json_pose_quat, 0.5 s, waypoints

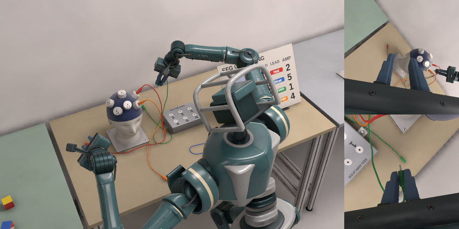R 602 -170 976, 38 22 -90, 65 62 43, 11. L 375 375 1133, 85 -31 -42, -1 -82 58, 27. Base. Camera -547 860 2116, 55 -52 -66, -71 -70 -3
{"right": {"position": [0.602, -0.170, 0.976], "rotation": [0.132, 0.393, 0.891, 0.183], "gripper": 0.011}, "left": {"position": [0.375, 0.375, 1.133], "rotation": [0.266, 0.830, 0.142, 0.470], "gripper": 0.027}, "base": [0.000, 0.000, 0.000]}

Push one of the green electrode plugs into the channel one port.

{"right": {"position": [0.537, -0.174, 0.931], "rotation": [0.304, 0.201, 0.930, 0.055], "gripper": 0.000}}
